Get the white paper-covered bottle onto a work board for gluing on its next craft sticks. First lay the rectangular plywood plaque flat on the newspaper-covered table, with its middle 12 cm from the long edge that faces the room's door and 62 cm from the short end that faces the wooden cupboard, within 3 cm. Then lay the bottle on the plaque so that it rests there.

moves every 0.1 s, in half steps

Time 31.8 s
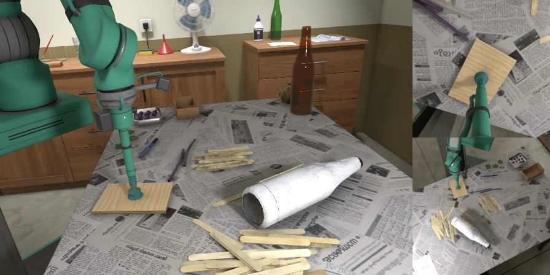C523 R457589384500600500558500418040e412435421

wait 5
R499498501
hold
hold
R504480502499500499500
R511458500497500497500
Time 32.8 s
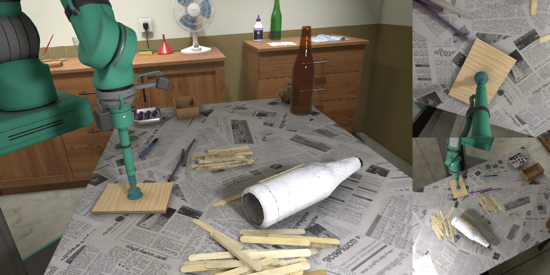C523 R458587384500600500558500418040e411435421

R531440498492498488500
R552434497488498481500
R564446495482498475500
R567466495480498472500
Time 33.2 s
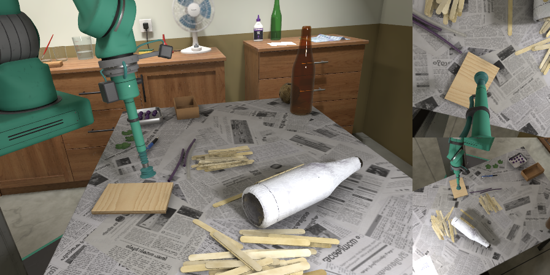C523 R468575383513599490558484420040e405429429

R564476495480498470500
R561478495481498468500
R562478496483496467500
R567476495483496467500
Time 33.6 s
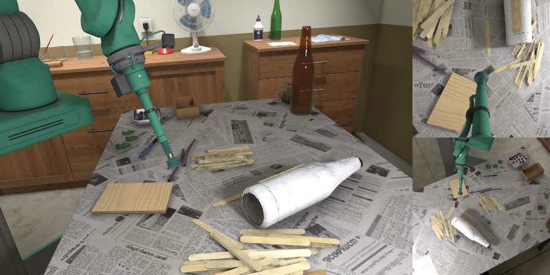C523 R482570382536590477553460425040e402428434

R574474494483496470500
R586470496484496471500
R596472498492496480500
R602474495498494489500
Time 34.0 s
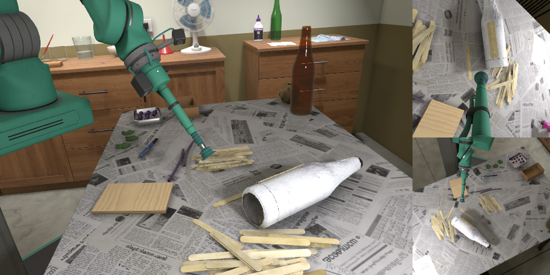C523 R501564380553579470545443431040e405431434

R605482495499494493500
R605490495500494494500
R601494496
R591496497500496494500
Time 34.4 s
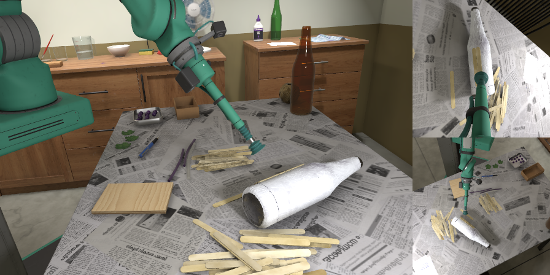C523 R523561377556578472546442433040e417436431

R568498499
R544498500
R521496502
hold
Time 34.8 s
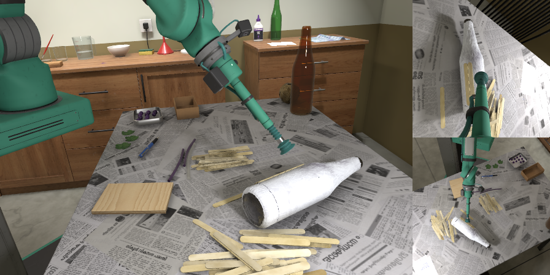C523 R534561376558577473546441433040e424440429

hold
hold
R506506500503500506460
R510512496505500514500
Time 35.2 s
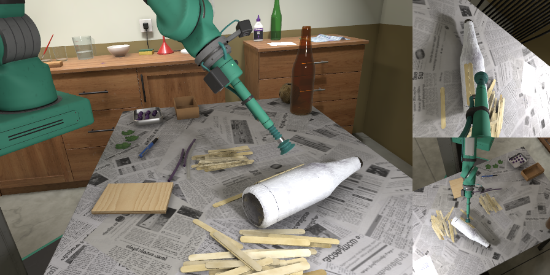C523 R535562377557578473547442433040e424441429

R513514493508502523500
R511516495509502530500
R511518495510500534500
R509518495512502533500
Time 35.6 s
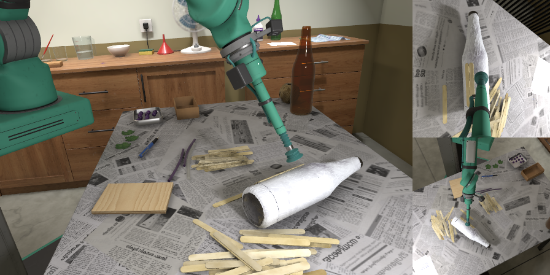C523 R538566375539590479557458429000e434446425

R507520496512502530500
R504522499508500526500
R501524499504500516500
R499522499
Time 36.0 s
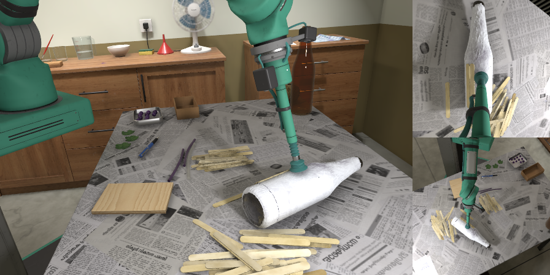C523 R539571374521596484563474427000e443455421

R499512499
hold
hold
R500500500
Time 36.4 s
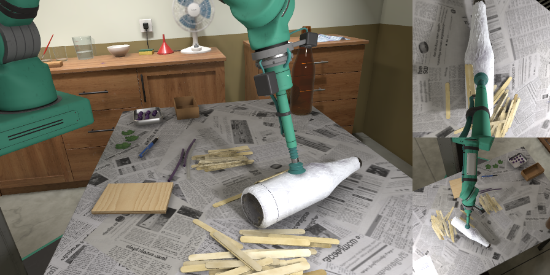C523 R539573374521597485563475426000e444457421

R500498500
R497482500
R493460501
R482434501500504497500
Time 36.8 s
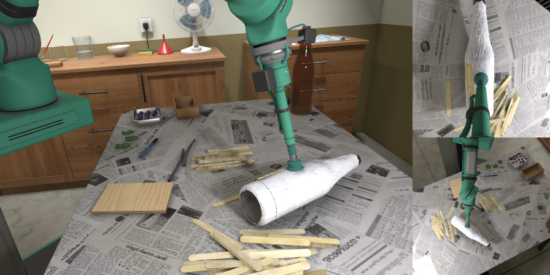C523 R538570374521597485563475427000e443454422

R463426504500508500500
R435442509501512501500
R413470513501516501500
R403490514501520501500
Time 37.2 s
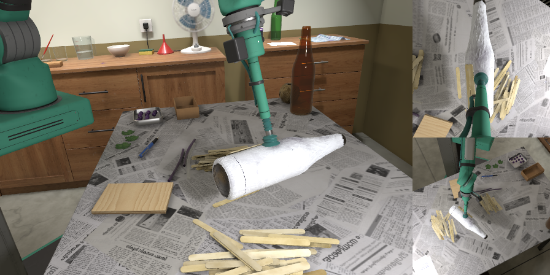C523 R524559376520597484556475421000e431441425

R403494514501522501500
R402496512501524501500
R402496512501524501500
R403498514503524503500
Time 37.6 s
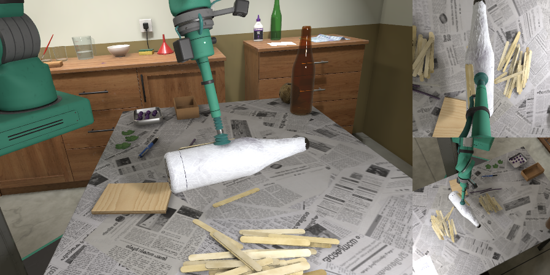C523 R502558379517597481541476412000e417432430

R405498512503524503500
R403496511501524501500
R402496512500524503500
R403502514501522504500
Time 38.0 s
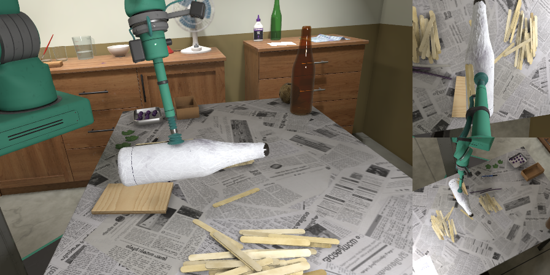C523 R480558382513597480524477406000e403426435

R408510513503518503500
R415522511501516501500
R426530509500514503500
R450528508
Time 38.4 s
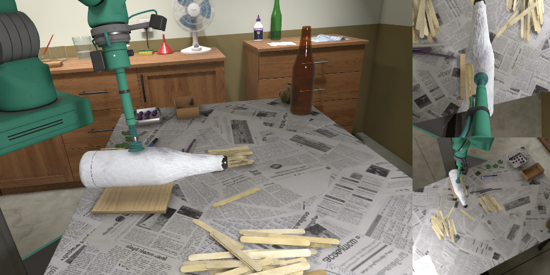C523 R461563385510597480513479403000e394424439

R473522503
R490510501500502500500
hold
R501496501
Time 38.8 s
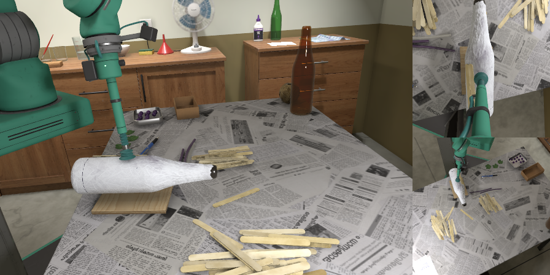C523 R457567385509598480511479403000e393424439

hold
R500498500
hold
R500502500
R501510501497500500500
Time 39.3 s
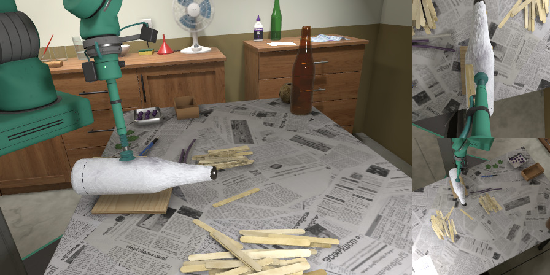C523 R457568385509598480511479403000e393425439

R501514501
R500512500
R501510499500500500530
hold
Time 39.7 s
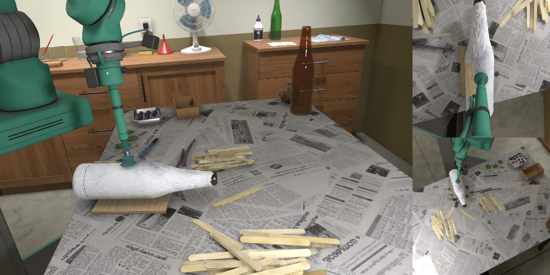C523 R457570385509597479511479403000e395426438

hold
hold
hold
hold
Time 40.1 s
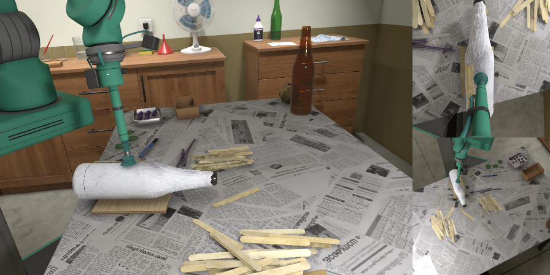C523 R457571385509597479511478403040e395426438

hold
hold
R500478503501500499500
R503454503500500494500
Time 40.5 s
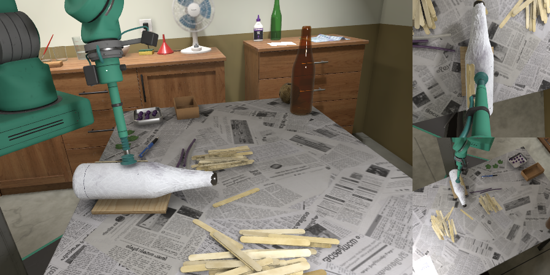C523 R457567385511597480511478403040e394425438

R510428496496498487500
R517412489495498480500
R523408481497498476500
R525416480497498476500
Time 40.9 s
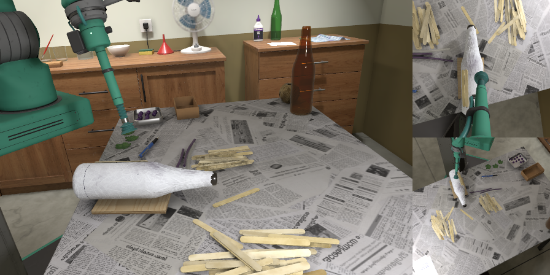C523 R461549382526594477509473404040e381420446

R522434482495498483500
R515456489496500493500
R507478493
R503492497500500500500
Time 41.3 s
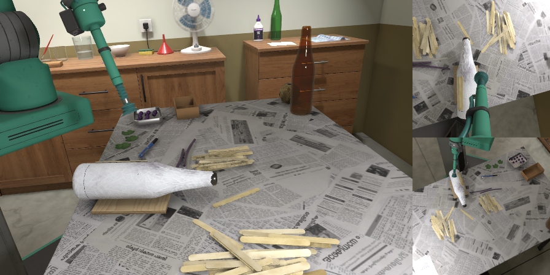C523 R464541380532591475508471405040e376419450

hold
hold
hold
hold
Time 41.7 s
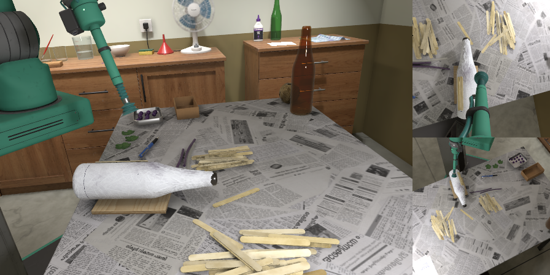C523 R464541380532591475508471405040e376419450

hold
hold
hold
hold
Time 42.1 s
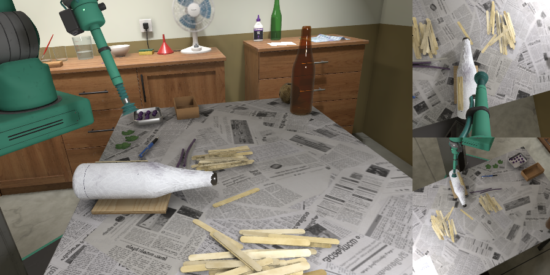C523 R464541380532591475508471405040e376419450

hold
hold
hold
hold
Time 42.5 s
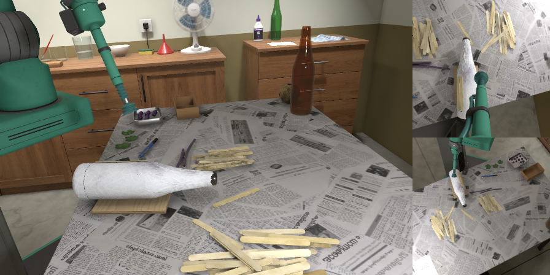C523 R464541380532591475508471405040e376419450

hold
hold
hold
hold
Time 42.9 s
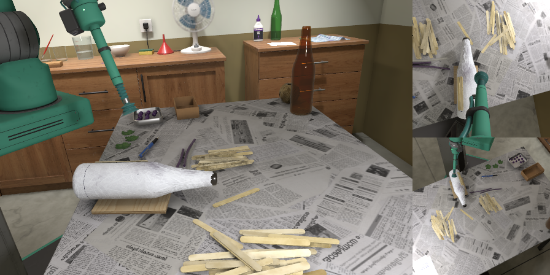C523 R464541380532591475508471405040e376419450

hold
hold
hold
hold
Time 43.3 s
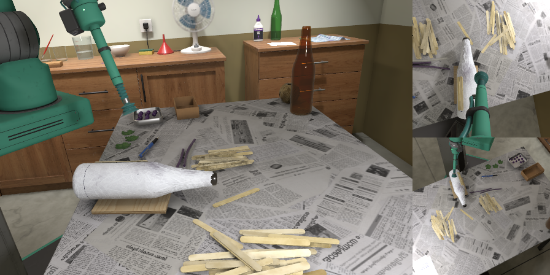C523 R464541380532591475508471405040e376419450

done
